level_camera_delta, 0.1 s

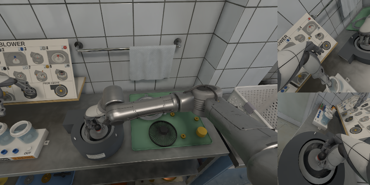R -202 563 352, 2 100 0, -99 1 16, 36, tips 14 24 134, 26 76 136, 6 76 136, -11 44 64. L -479 385 353, 0 100 1, -26 0 -97, 104, tips 9 10 133, 25 -112 135, 6 -113 135, -11 -113 131. Base. Camera 664, 0 69 73, 100 0 0

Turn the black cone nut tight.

R499499501499452501499t500501500i500501500m500500500r500499505 L499500500500500500500 B500500500
